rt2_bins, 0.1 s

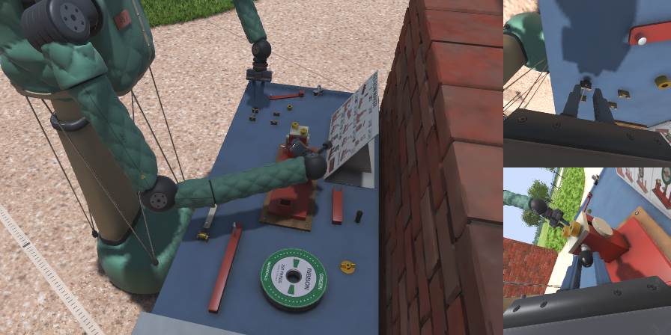R 720 24 135, -36 86 -36, 71 0 -71, 22. L 489 406 63, 1 -42 -91, 100 1 0, 23. Base. Camera 802 -1125 1131, -15 70 -70, 98 22 0

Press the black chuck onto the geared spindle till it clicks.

0 128 130 128 128 128 128 255 128 128 128 128 128 128 201 128 128 128
